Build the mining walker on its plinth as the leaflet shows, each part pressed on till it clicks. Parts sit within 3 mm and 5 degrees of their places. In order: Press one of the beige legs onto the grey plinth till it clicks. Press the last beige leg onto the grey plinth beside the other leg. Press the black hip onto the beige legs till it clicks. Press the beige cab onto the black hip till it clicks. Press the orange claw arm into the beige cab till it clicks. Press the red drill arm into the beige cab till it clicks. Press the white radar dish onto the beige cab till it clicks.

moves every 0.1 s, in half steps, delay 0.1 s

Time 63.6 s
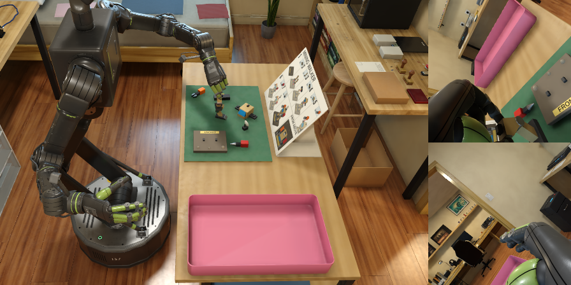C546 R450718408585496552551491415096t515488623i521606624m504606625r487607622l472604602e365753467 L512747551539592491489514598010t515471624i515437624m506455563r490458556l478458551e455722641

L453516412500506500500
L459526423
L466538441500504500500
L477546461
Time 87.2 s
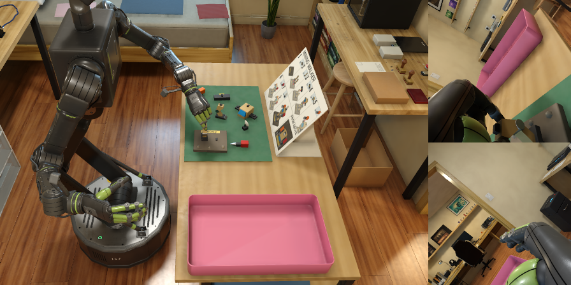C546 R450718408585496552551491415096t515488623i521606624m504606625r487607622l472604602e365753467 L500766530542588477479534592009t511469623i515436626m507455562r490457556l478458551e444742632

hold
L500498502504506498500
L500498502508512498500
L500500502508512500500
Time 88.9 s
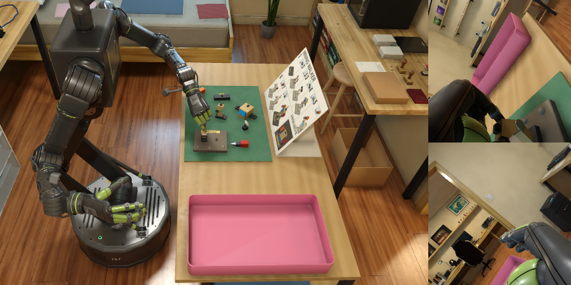C546 R450718408585496552551491415096t515488623i521606624m504606625r487607622l472604602e365753467 L499768530541589479487529595009t511469623i515436626m507455562r490457556l478458551e447739632

L500500502
hold
hold
hold
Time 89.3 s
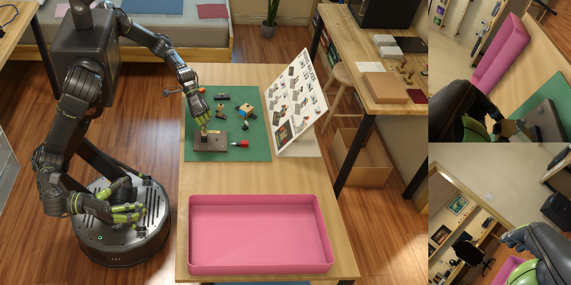C546 R450718408585496552551491415096t515488623i521606624m504606625r487607622l472604602e365753467 L499769530541589479487529595009t510470623i515435626m507455562r490457556l478458551e447739632

Lt505476491i504524491
Lt501492498i501509498
Lt500501500i500499500
Lt500503500i500497500
Lt500504500i500495500
Lt503510500i500491499m500501505r500501502l500501501
Lt504508501i500493499m500502507r500502506l500502505
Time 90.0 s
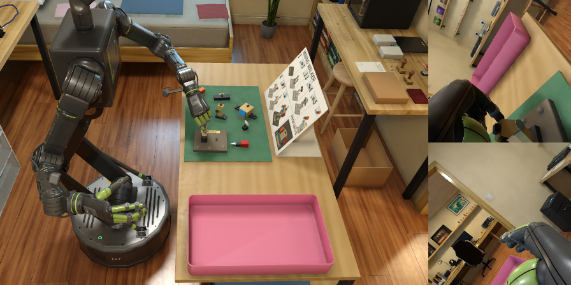C546 R450718408585496552551491415096t515488623i521606624m504606625r487607622l472604602e365753467 L499769530541589479487529595014t510473623i515432626m507455562r490457556l478458551e447739632

Lt504505501i500497500m499501508r500501504l500501504
Lt502501501m499500506
L500494502t501499500i500501500m500500505r500500502l500500502
L500488502502502500500t501499500m500500502
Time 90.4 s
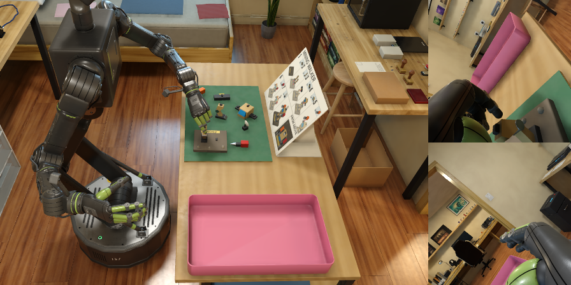C546 R450718408585496552551491415096t515488623i521606624m504606625r487607622l472604602e365753467 L499769530541589479487529595025t514481624i515425626m506457572r490459561l478460556e447739632

L500486502510506500500m500500502r500500502
L500486500520510501500r500500502l501500502
L500488500526512499500
L500490500526512499500r500500502
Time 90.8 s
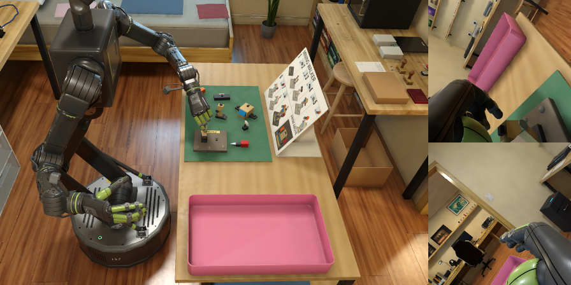C546 R450718408585496552551491415096t515488623i521606624m504606625r487607622l472604602e365753467 L500766531540591486492519598023t515480624i515426625m506457574r490459564l478460558e453734630

L498490498524512499500l500501501
L500490498522510497500r500501501
Lr500501501
L500496500504502500500
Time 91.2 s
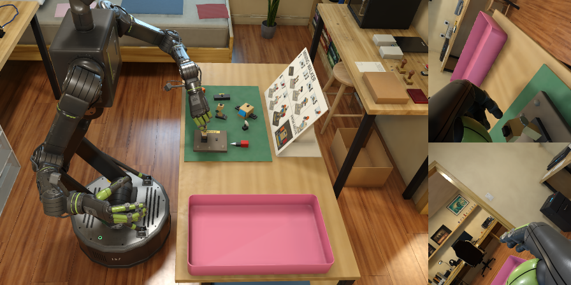C546 R450718408585496552551491415096t515488623i521606624m504606625r487607622l472604602e365753467 L500765530541591498499503600023t515480624i515426625m506457574r490459565l478461559e459730626

L500498500
Lt500489500i500512500
Lt501492499i501508499m500500499
Lt500497500i500504500m500499500
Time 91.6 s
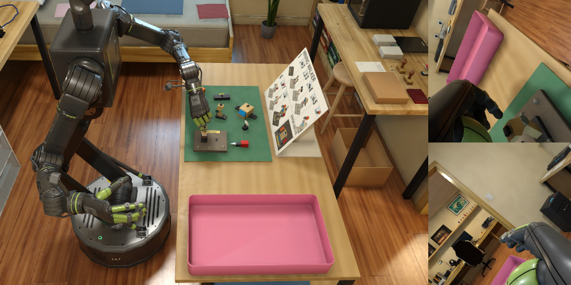C546 R450718408585496552551491415096t515488623i521606624m504606625r487607622l472604602e365753467 L500764530541591499500501600020t515477624i515429626m506457574r490460566l478461559e460729625

Lt500497500i500504500
hold
Lt500496500
Lt501491498i502510497m500500499r500500499
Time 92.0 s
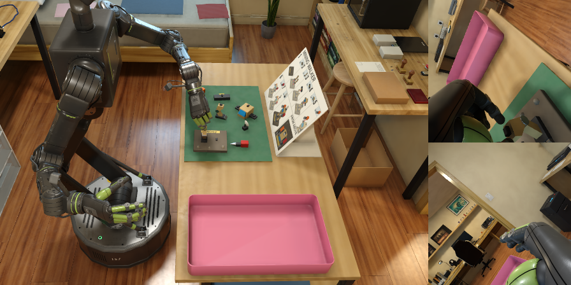C546 R450718408585496552551491415096t515488623i521606624m504606625r487607622l472604602e365753467 L500764530541591499500501600010t515471624i515436626m506456574r490460566l478461559e460729625

Lt502481494i504520493m500500497r500500497l501499498
Lt500501501i500498501m500501500r500500501l501500500
Li498494502m500500501l500500501
Lt499506502i498492502m500500502r500500502
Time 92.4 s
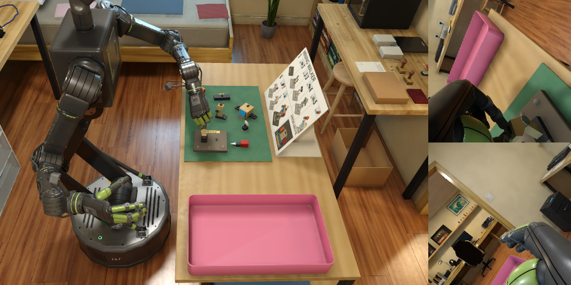C546 R450718408585496552551491415096t515488623i521606624m504606625r487607622l472604602e365753467 L500764530541591499500501600000t516464623i517444624m506456572r490460564l479461558e460729625

Li499497500
Lt500501500
L500504502500498500500i500501500
L502514502t500499499
